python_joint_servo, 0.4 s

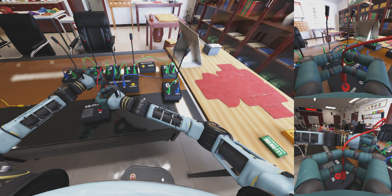R joints 46 7 -72 97 24 -16 112, 428 258 160, 31 95 -3, 95 -31 0, 0, tips 19 -8 109, 19 8 109, -19 8 109, -19 -8 109. L joints 11 67 -21 102 -1 7 155, 613 319 149, 90 -43 -4, -43 -90 -3, 0, tips 19 8 109, 19 -9 109, -19 -8 109, -19 8 109. Torso joints 575. Base. Head 4 50. Camera 130 8 510, 64 4 -77, 7 -100 0
right.servo_j([0.799, 0.121, -1.258, 1.698, 0.416, -0.282, 1.956])
right.gripper.move(0.000)
right.move_thumb(0.019, -0.008, 0.109)
right.move_index(0.019, 0.008, 0.109)
right.move_middle(-0.019, 0.008, 0.109)
right.move_ring(-0.019, -0.008, 0.109)
left.servo_j([0.184, 1.175, -0.372, 1.772, -0.023, 0.121, 2.713])
left.gripper.move(0.000)
left.move_thumb(0.019, 0.008, 0.109)
left.move_index(0.019, -0.009, 0.109)
left.move_middle(-0.019, -0.008, 0.109)
left.move_ring(-0.019, 0.008, 0.109)
torso.move(0.575)
base.move(0.000, 0.000, 0.000)
head.move(0.070, 0.873)

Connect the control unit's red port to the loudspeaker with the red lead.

right.move_thumb(0.019, -0.003, 0.106)
right.move_index(0.019, 0.002, 0.105)
right.move_middle(-0.019, 0.003, 0.106)
right.move_ring(-0.019, -0.003, 0.106)
left.servo_j([0.186, 1.140, -0.383, 1.762, -0.035, 0.117, 2.692])
left.move_thumb(0.019, 0.003, 0.106)
left.move_index(0.019, -0.003, 0.105)
left.move_middle(-0.019, -0.002, 0.105)
left.move_ring(-0.019, 0.001, 0.104)
head.move(0.073, 0.873)
